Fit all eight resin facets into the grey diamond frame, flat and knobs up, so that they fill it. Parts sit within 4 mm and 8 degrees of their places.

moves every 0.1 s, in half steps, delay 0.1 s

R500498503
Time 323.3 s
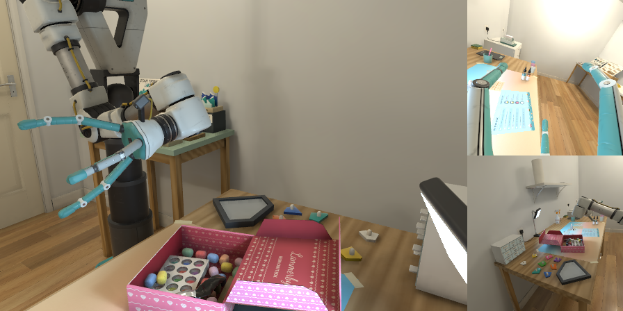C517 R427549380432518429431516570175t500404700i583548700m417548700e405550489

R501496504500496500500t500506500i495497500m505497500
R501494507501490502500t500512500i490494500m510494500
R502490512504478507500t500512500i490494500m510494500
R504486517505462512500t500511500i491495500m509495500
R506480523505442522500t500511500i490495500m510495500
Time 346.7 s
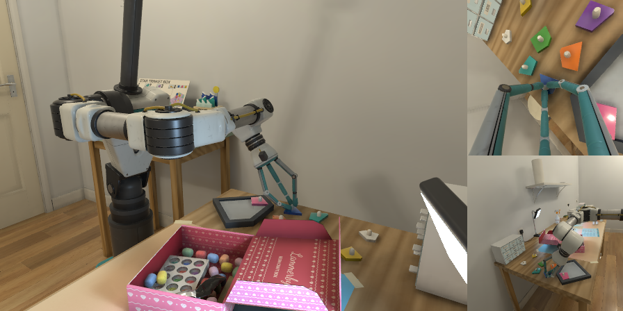C517 R544613485549582471429557541008t500490699i510505699m491504699e466543428

R471430496500464500500
R441448489501432502500
R419468481501402504500e371498368
R404484479501384504500e342518358
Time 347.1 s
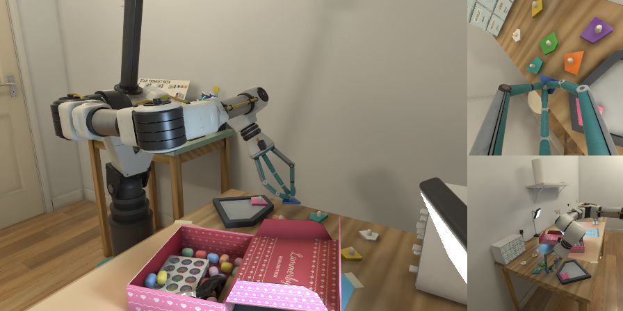C517 R540603485553582479423557529008t500490699i510505699m491504699e460538421

R398492478501376504500e331520373
R404494481501378504500e340530396
R412494485500384503500e366540424
R434502490501408502500e404546450
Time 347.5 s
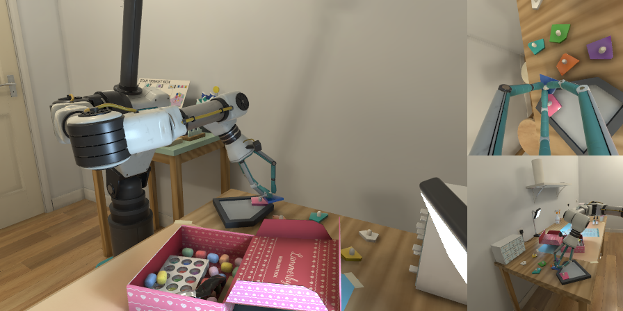C517 R525602483552584514419554476008t500490699i509505699m491504699e435540401

R458514493502436499500e436544470
R480522498502464499500i493496497m507498498
R490528501
R497522503
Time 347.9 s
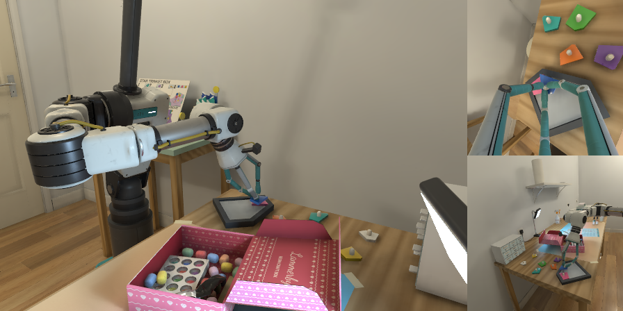C517 R515604483542584534435554446008t500490699i510505699m491504699e423546395

hold
R500504503
hold
hold
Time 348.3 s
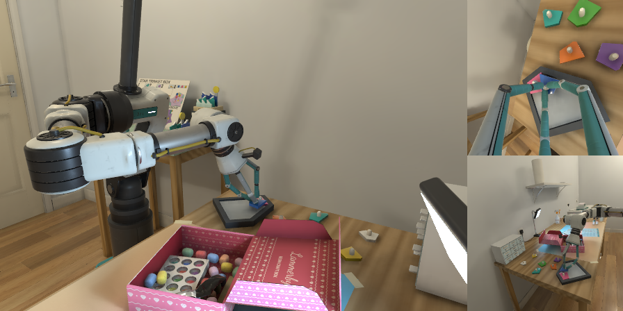C517 R515607483541584536437554445008t500490699i509505699m491505699e423548395

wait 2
R498500501500502500500
R497502503500504500500
R497508503
R498512501
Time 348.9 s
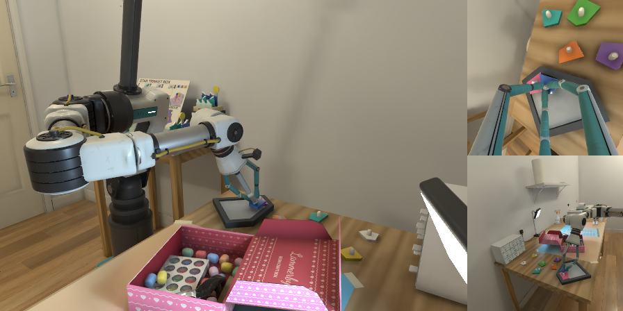C517 R515607483541584535436554445008t500490699i509505699m491505699e423548395

R503512503
R505508503
R507504505
R508502506
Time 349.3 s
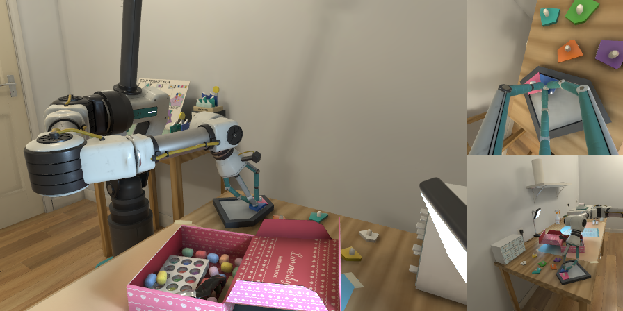C517 R515609483541584535436554446008t500490699i509505699m491505699e423549395

R505502506
R504502505
hold
R500502503
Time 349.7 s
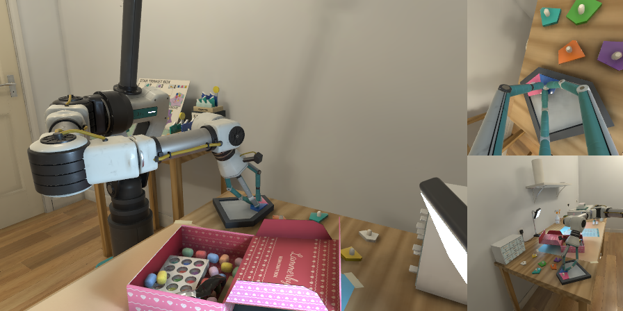C517 R516610483541584535436554446008t500490699i510505699m491505699e424550395

hold
hold
hold
R500496503t500503499i495497498m505497498
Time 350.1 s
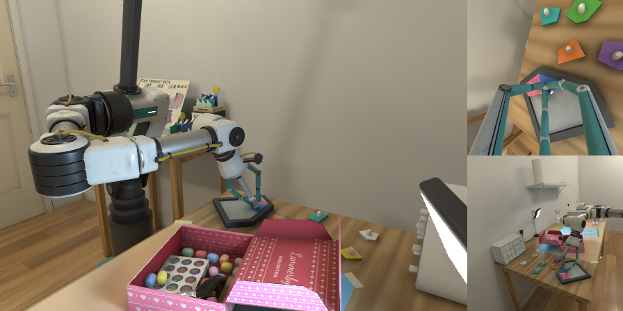C517 R516610484541584535436554446008t500490699i510505699m491505699e424550395

Rt500501500i498499500m502499500
Rt500499500i501500500m499500500
R500494503t500499500i501501500m499501500
R500492503t500498500i502501500m498501500
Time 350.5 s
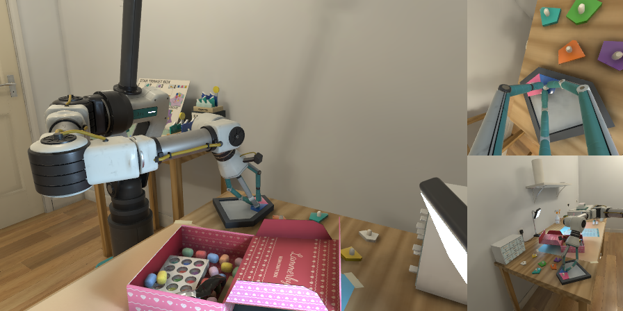C517 R516610484541584535436554446010t500489699i511505699m490505699e424550395

R500488503t500497500i502501500m498502500
R500482503t500495500i503502500m497502500
R501476502m497502500
R512472498500504500500t500497500i502502500
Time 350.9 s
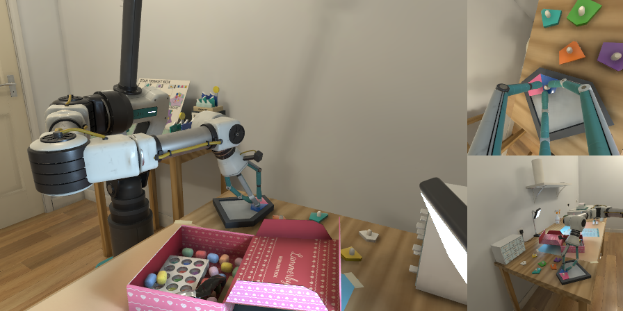C517 R516608484541584535436554446017t500485699i513507699m487507699e424549395

R530472493499508498500m499501500
R564478483500516497500m499501500
R599486472502522496500
R630494462503528497500e556498526
